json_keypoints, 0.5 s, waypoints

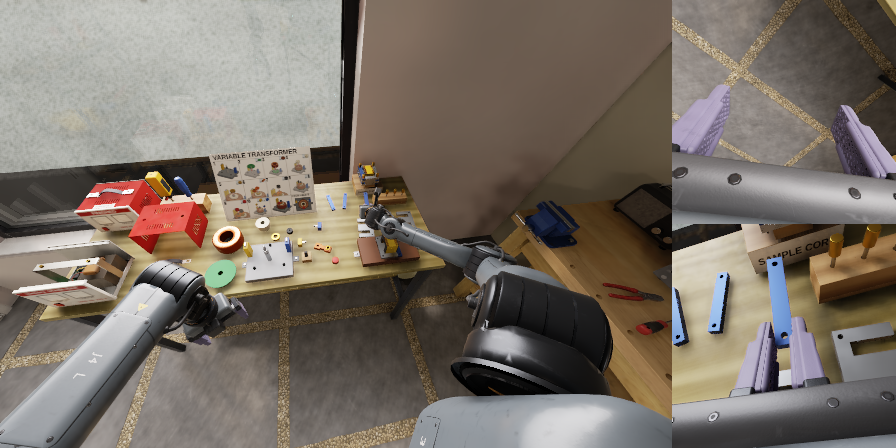R 437 -716 927, 43 -68 -59, -84 -54 0, 16. L 533 -40 1031, 0 -1 -100, -33 -94 1, 94. Base. Head -58 52. Camera 200 -64 1671, 33 -52 -79, -85 -53 0
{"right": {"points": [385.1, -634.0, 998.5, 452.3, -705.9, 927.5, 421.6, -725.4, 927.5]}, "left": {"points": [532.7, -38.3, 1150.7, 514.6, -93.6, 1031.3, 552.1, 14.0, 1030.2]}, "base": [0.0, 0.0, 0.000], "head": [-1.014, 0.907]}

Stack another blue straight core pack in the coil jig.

{"right": {"points": [267.9, -488.4, 1018.6, 336.0, -558.6, 948.3, 320.0, -571.2, 948.4]}, "left": {"points": [532.4, -37.8, 1150.5, 514.3, -93.0, 1031.0, 551.8, 14.7, 1030.0]}, "base": [-0.1, 0.0, 0.000]}
